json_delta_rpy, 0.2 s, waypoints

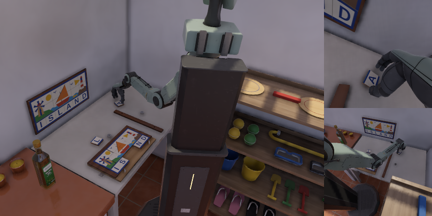R 626 435 51, 0 0 -100, 76 65 0, 66, tips 19 13 149, 31 99 150, 8 99 150, -14 48 80. Base. Camera -954 224 1145, 81 -6 -59, -1 -100 8

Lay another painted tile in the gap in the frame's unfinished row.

{"arm": {"position": {"x": -0.1, "y": 0.0, "z": -3.1}, "thumb": {"thumb_x": -0.1, "thumb_y": 0.2, "thumb_z": 0.0}, "index": {"index_x": 0.0, "index_y": 0.2, "index_z": 0.0}, "middle": {"middle_x": 0.0, "middle_y": 0.7, "middle_z": 0.0}, "ring": {"ring_x": 0.0, "ring_y": 0.0, "ring_z": 0.1}}, "base": {"forward": 0.1, "left": 0.0, "turn_left": 0.0}}
